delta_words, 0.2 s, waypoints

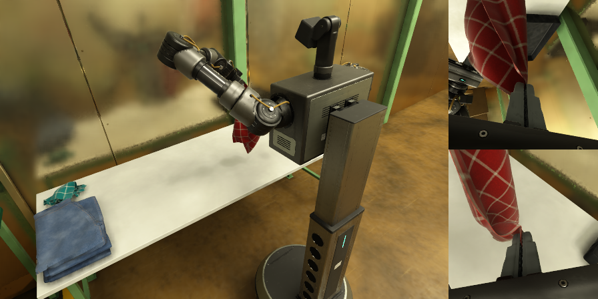R 225 644 1380, -79 57 21, 3 -31 95, 2. L 53 452 1321, 39 61 69, -58 -42 70, 2. Base. Camera 964, -4 54 84, 100 7 0

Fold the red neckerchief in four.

R right 3 up 9 tipaway 5 ccw 4 tipright 8 close 1 L left 15 down 19 near 21 tipaway 1 cw 6 tipleft 4 close 2 B500500500
